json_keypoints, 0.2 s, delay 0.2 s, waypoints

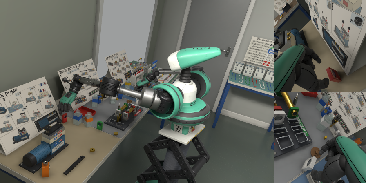R 482 -201 89, 1 -1 -100, 66 75 0, 27, tips 15 17 124, 16 76 125, 6 44 74, -10 40 66, -22 39 59. L 598 432 89, -1 0 -100, 19 -98 0, 27, tips 15 -18 124, 15 -76 125, 7 -44 74, -10 -40 66, -21 -39 59. Base. Camera -440 1208 882, 51 -75 -42, -77 -61 17
{"right": {"points": [481.4, -199.5, 208.6, 466.8, -218.3, 88.6, 498.2, -182.9, 88.6], "thumb": [15.1, 17.4, 124.1], "index": [15.6, 75.7, 125.2], "middle": [6.4, 43.6, 73.8], "ring": [-9.9, 40.1, 65.7], "little": [-21.7, 39.1, 59.1]}, "left": {"points": [599.3, 432.5, 209.0, 602.8, 409.3, 89.0, 593.7, 455.5, 89.0], "thumb": [14.8, -17.9, 124.1], "index": [14.6, -76.2, 125.0], "middle": [6.5, -43.8, 74.3], "ring": [-9.8, -40.4, 66.1], "little": [-21.2, -39.4, 59.4]}, "base": [0.0, 0.0, 0.000]}

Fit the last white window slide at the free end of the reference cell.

{"right": {"points": [481.1, -199.3, 204.2, 466.0, -217.8, 84.2, 497.7, -182.5, 84.1], "thumb": [15.2, 18.1, 124.2], "index": [15.6, 74.5, 125.2], "middle": [6.4, 43.8, 73.9], "ring": [-9.9, 40.3, 65.1], "little": [-21.5, 39.0, 59.1]}, "left": {"points": [599.4, 432.0, 209.2, 603.3, 409.0, 89.2, 594.2, 455.4, 89.3], "thumb": [14.9, -17.7, 124.1], "index": [14.6, -75.6, 125.0], "middle": [6.5, -43.9, 74.4], "ring": [-9.8, -40.5, 65.7], "little": [-21.3, -39.4, 58.9]}, "base": [0.5, 0.0, 0.000]}
